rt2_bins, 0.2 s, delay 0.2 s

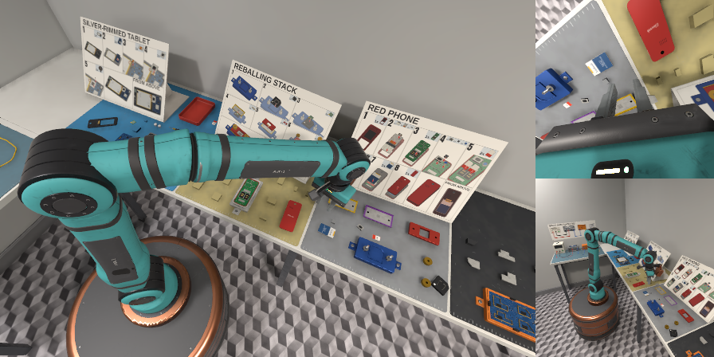R 556 -382 83, 0 1 -100, 8 100 1, 29. Camera 108 -433 780, 49 29 -82, 58 -81 6

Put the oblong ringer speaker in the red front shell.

0 137 99 115 128 128 120 188
